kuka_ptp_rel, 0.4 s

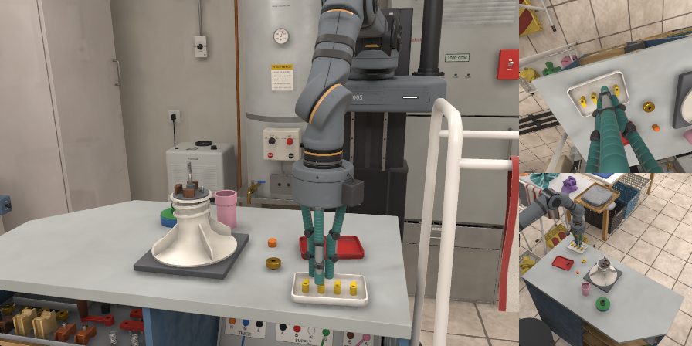R joints -6 15 69 74 -12 43 -49, 657 -63 44, -1 -1 -100, 47 -88 0, 17. Torso joints 878. Camera 1385 13 436, -93 -23 -28, -24 97 -2

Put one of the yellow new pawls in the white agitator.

PTP_REL {A1 0.07, A2 -0.15, A3 0.69, A4 -0.72, A5 -0.02, A6 0.06, A7 0.06}
